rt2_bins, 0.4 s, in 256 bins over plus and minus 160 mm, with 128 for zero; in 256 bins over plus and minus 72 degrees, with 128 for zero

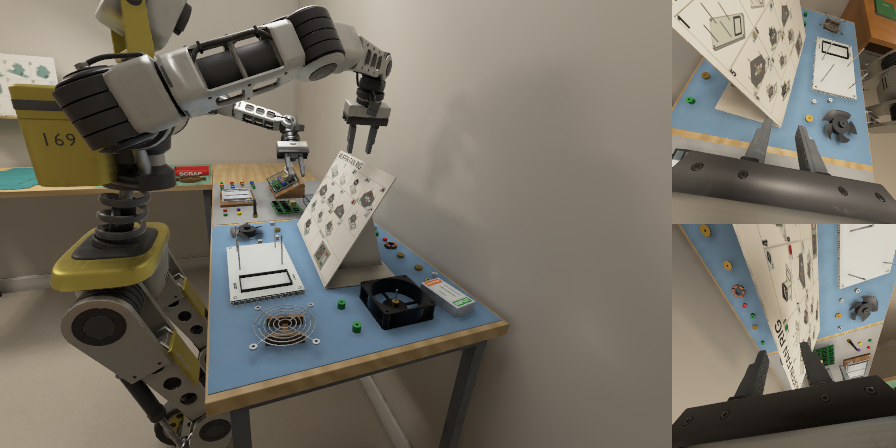R 535 62 298, 0 30 -96, -100 6 2, 44. L 416 323 178, 1 -68 -73, -100 -2 0, 33. Base. Camera 190 -723 399, 32 88 -36, 94 -33 5

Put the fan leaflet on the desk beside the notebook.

0 126 134 97 127 128 128 153 128 128 128 128 128 128 178 128 128 128
